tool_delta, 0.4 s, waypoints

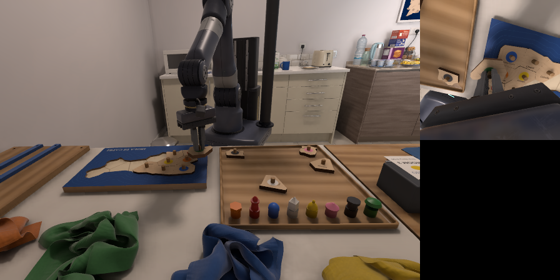R -48 282 600, 1 100 0, -87 1 -50, 10. Base. Camera 1170, -2 40 92, 100 4 0

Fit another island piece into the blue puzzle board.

R425565499500499442490
